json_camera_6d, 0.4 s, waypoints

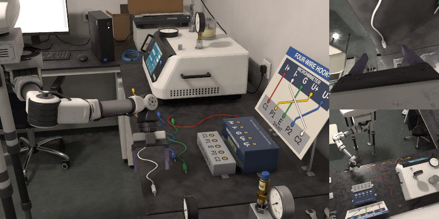R -44 199 1312, 10 98 -16, 99 -7 15, 96. Camera 804, -1 -91 -42
{"arm": {"position": [-0.044, 0.199, 1.312], "rotation": [-0.133, 0.171, 0.976, 0.987, -0.072, 0.147], "gripper": 0.096}}

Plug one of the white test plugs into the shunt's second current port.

{"arm": {"position": [-0.043, 0.199, 1.312], "rotation": [-0.133, 0.171, 0.976, 0.987, -0.072, 0.147], "gripper": 0.032}}
